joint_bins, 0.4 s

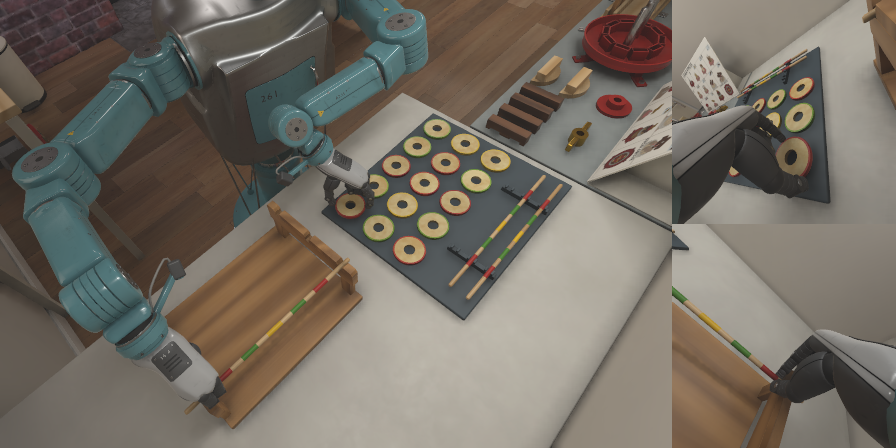R joints 111 60 -88 65 91 -61 -3, 666 -470 105, 0 0 -100, 99 12 0, 0, tips 16 37 124, 16 56 125, 6 44 67. L joints 110 -11 -98 85 70 -109 136, 496 -65 35, 1 -1 -100, -73 -68 0, 41, tips 15 -8 125, 15 -85 126, 6 -44 71. Torso joints 168. Base. Camera 921 -379 742, -47 30 -83, 62 78 -7

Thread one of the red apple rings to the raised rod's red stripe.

128 128 128 128 128 128 128 0 128 128 128 128 128 128 128 128 128 132 172 144 178 95 170 131 70 128 128 128 129 129 128 128 128 126 128 128 128 128
